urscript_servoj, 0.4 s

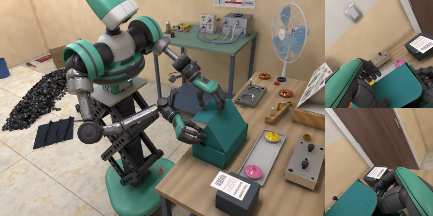R joints 33 29 -57 111 -32 -81 152, 563 -92 987, 87 35 -35, 38 -92 4, 3, tips 16 35 124, 22 54 126, 5 52 123, -12 50 121, -27 51 109. L joints 55 12 -49 105 8 -96 51, 549 -1 1057, 23 0 -97, -97 -2 -23, 54, tips 15 -12 124, 21 -81 126, 4 -81 125, -13 -82 122, -28 -84 109. Torso joints 301. Base. Camera 966 -758 1651, -56 62 -56, 78 62 -9
servoj([0.5801, 0.5089, -0.9994, 1.9369, -0.5666, -1.4186, 2.6561]) # right
rq_move(247) # right
set_thumb([0.016, 0.035, 0.124]) # right
set_index([0.022, 0.054, 0.126]) # right
set_middle([0.005, 0.052, 0.123]) # right
set_ring([-0.012, 0.050, 0.121]) # right
set_little([-0.027, 0.051, 0.109]) # right
servoj([0.9560, 0.2110, -0.8473, 1.8252, 0.1324, -1.6808, 0.8856]) # left
rq_move(111) # left
set_thumb([0.015, -0.012, 0.124]) # left
set_index([0.021, -0.081, 0.126]) # left
set_middle([0.004, -0.081, 0.125]) # left
set_ring([-0.013, -0.082, 0.122]) # left
set_little([-0.028, -0.084, 0.109]) # left
set_torso([0.301])
set_base([0.000, 0.000, 0.0000])

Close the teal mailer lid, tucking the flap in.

servoj([0.5773, 0.5117, -0.9986, 1.9452, -0.5644, -1.4233, 2.6504]) # right
rq_move(217) # right
set_thumb([0.016, 0.031, 0.124]) # right
set_index([0.022, 0.061, 0.125]) # right
set_middle([0.005, 0.060, 0.125]) # right
set_ring([-0.012, 0.061, 0.121]) # right
set_little([-0.027, 0.060, 0.109]) # right
rq_move(110) # left
set_thumb([0.015, -0.011, 0.124]) # left
set_index([0.021, -0.082, 0.125]) # left
set_base([0.000, 0.000, 0.0001])
